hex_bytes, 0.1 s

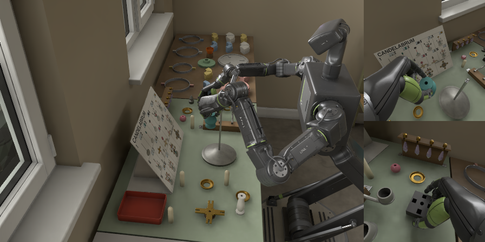R 120 1078 1709, -11 90 -42, -97 0 26, 49, tips 15 3 125, 15 90 125, 6 43 74, -10 40 66, -21 39 59. L 101 804 1212, 11 90 42, 96 0 -27, 18, tips 15 -24 124, 15 -69 125, 6 -45 63, -10 -43 56, -22 -41 51. Base. Camera 1106, -1 57 82, 100 2 0

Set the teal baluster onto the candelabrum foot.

8008008008008008007DE8008008008008008008008008008008008008008008009088217BE7B07F78A7FA6800800800800800800800800800800800800800800800800800800
